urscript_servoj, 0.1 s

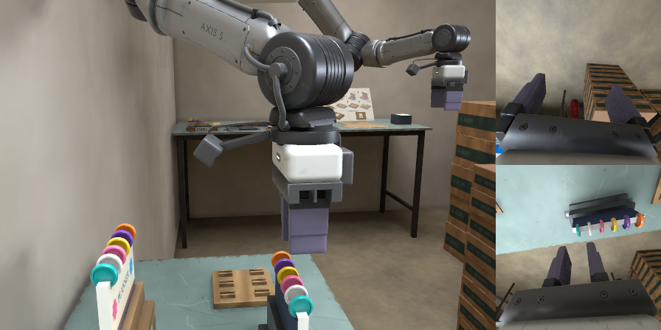R joints -46 39 39 80 59 -68 -50, 71 -692 216, 1 0 -100, -19 98 0, 28. L joints 36 18 -55 90 39 -98 52, 485 83 302, 0 0 -100, 0 100 0, 94. Torso joints 730. Base. Camera 50 -1130 387, -8 97 -21, 100 9 -1
servoj([-0.7983, 0.6805, 0.6723, 1.3999, 1.0216, -1.1816, -0.8720]) # right
rq_move(180) # right
servoj([0.6264, 0.3173, -0.9554, 1.5771, 0.6829, -1.7083, 0.9033]) # left
rq_move(0) # left
set_torso([0.730])
set_base([0.000, 0.000, 0.0000])

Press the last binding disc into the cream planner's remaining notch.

servoj([-0.8446, 0.6853, 0.7156, 1.4622, 1.0371, -1.2167, -0.8475]) # right
rq_move(84) # right
set_base([0.000, 0.000, 0.0003])
